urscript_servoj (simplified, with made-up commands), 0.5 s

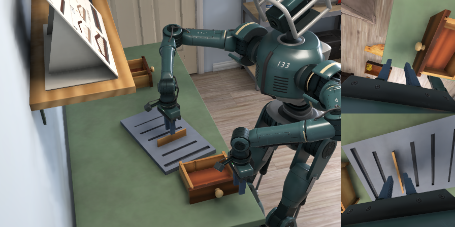R joints 98 46 -109 102 -87 76 -122, 461 -212 85, 0 0 -100, -5 -100 0, 28. L joints 110 46 -120 100 -78 73 -150, 475 240 119, 0 -1 -100, -30 -95 1, 36. Torso joints 416. Base. Camera 1258 1126 1281, -42 -70 -58, -83 55 -6
right: servoj([1.7025, 0.7998, -1.8951, 1.7781, -1.5253, 1.3331, -2.1335])
right: rq_move(190)
left: servoj([1.9224, 0.8109, -2.0926, 1.7371, -1.3668, 1.2723, -2.6132])
left: rq_move(172)
set_torso([0.416])
set_base([0.000, 0.000, 0.0000])

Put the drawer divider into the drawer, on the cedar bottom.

right: servoj([1.6315, 0.7768, -1.9478, 1.7433, -1.5843, 1.2385, -2.1300])
set_base([0.000, 0.000, -0.0001])
